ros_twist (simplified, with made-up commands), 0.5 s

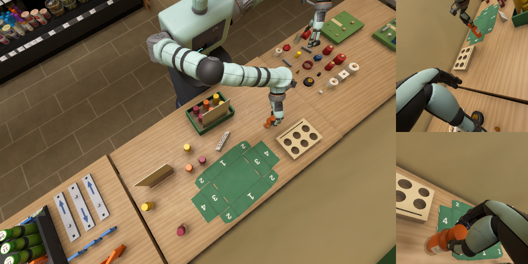R 582 29 175, 1 1 -100, 86 -50 0, 23, tips 13 19 105, 17 55 106, 3 55 105. L 372 421 242, 1 0 -100, -82 57 -1, 81, tips 13 10 103, 18 -89 104, 3 -90 105. Base. Camera 670 -405 956, -30 14 -95, 58 81 -6

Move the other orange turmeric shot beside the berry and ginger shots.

right_twist: {linear: {x: -0.090, y: -0.275, z: -0.003}, angular: {x: 0.00, y: 0.00, z: -0.62}}
right_gripper: {position: 0.008}
right_thumb: {thumb_x: 0.000, thumb_y: 0.000, thumb_z: 0.000}
right_index: {index_x: 0.000, index_y: 0.000, index_z: 0.000}
right_middle: {middle_x: 0.000, middle_y: 0.000, middle_z: 0.000}
left_twist: {linear: {x: 0.000, y: 0.000, z: 0.000}, angular: {x: 0.00, y: 0.00, z: 0.00}}
left_gripper: {position: 0.081}
left_thumb: {thumb_x: 0.000, thumb_y: 0.000, thumb_z: 0.000}
left_index: {index_x: 0.000, index_y: 0.000, index_z: 0.000}
left_middle: {middle_x: 0.000, middle_y: 0.000, middle_z: 0.000}
cmd_vel: {linear: {x: 0.000, y: 0.000}, angular: {z: 0.000}}
